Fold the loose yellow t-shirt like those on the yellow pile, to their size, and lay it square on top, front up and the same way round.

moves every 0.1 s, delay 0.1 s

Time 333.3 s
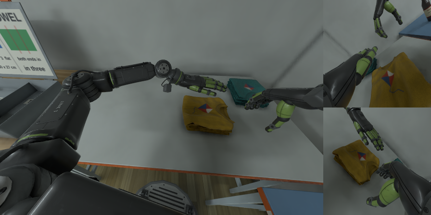C547 R580569304500600500489500599077t515501624i521593626m504593625r488591622l473595607e632537224 L545586343545589495411545510029t556396574i526357597m504347602r482355597l460377585e432558327

R497491498 L463486497500495504500
R497491498500502499500 L461486496500495504500
R497492498500502499500 L461487496500495504500
R498492498500502500500 L461488496500495504500e467487483
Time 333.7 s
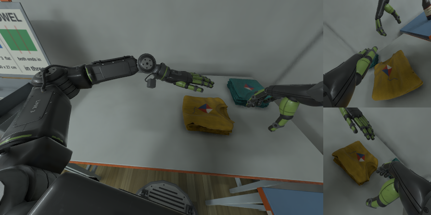C547 R579566304500600500491500600080t515500624i521594626m504594625r488595621l473592608e632536225 L528580342540591499409540503029t556396574i526357597m504347602r482355597l460377585e417551323

R498492498500502500500 L461488495500494504500e468486481
R498491498500502500500 L462488494500494505500
R498491498500502500500 L462490494500493505500
R498492499500502500500 L462490494499493505500
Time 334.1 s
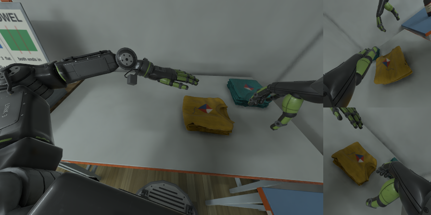C547 R579563303500600500494500600080t515500624i521594626m504594625r488595621l473592608e631535226 L512576340534594502406535495029t556396574i526357597m504347602r482355597l460377585e403546315

R498492498500502500500 L461490493499493505500
R498492498500502500500 L461490492499492505500
R498492498500502500500 L462491491499491505500
R498492498 L464492491499492505500
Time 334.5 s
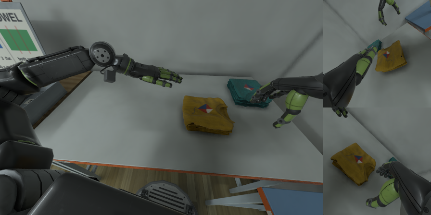C547 R578560303500600500498500600080t515500624i521594626m504594625r488595621l473592608e631533227 L495572338527596505406528483029t556396574i526357597m504347602r482355597l460377585e392545304

R499493499500501500500e497493500 L467494492499493505500
R499495499500502500500 L474495494499494504500e486498480
R499496499 L481496495499495503500e490498485
L490497497
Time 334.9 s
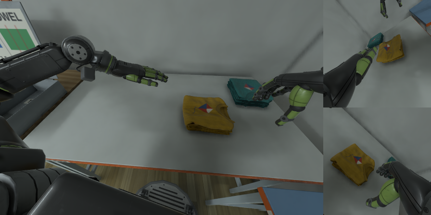C547 R578557302500600500500500600080t515500624i521594626m504594625r488595621l473592608e630530227 L481569335521598506406522473029t556396574i526357597m504347602r482355597l460377585e384544294

hold
hold
hold
hold
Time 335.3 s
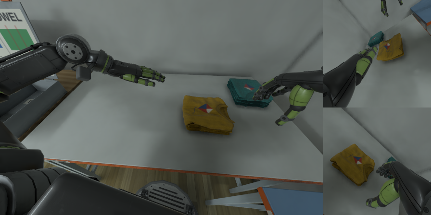C547 R577557302500600500500500600080t515500624i521594626m504594625r488595621l473592608e630530227 L480569335520598506407521471029t556396574i526357597m504347602r482355597l460377585e382544292

hold
R501499499
L501500500
hold
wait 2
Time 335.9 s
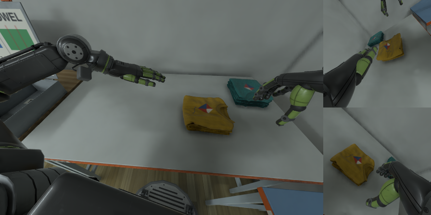C547 R578557302500600500500500600080t515500624i521594626m504594625r488595621l473592608e630530227 L480569335520598506407521471029t556396574i526357597m504347602r482355597l460377585e382544292

hold
hold
hold
hold
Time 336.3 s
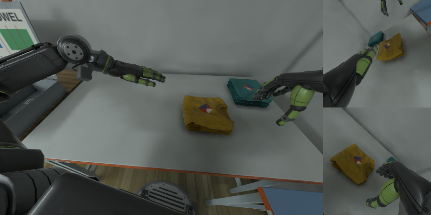C547 R578557302500600500500500600080t515500624i521594626m504594625r488595621l473592608e630530227 L480569335520598506407521471029t556396574i526357597m504347602r482355597l460377585e382544292

hold
hold
hold
hold
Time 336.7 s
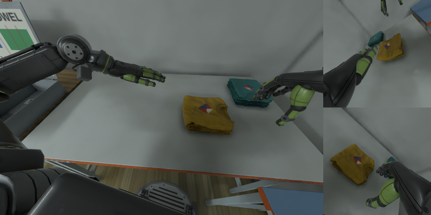C547 R578557302500600500500500600080t515500624i521594626m504594625r488595621l473592608e630530227 L480569335520598506407521471029t556396574i526357597m504347602r482355597l460377585e382544292

done
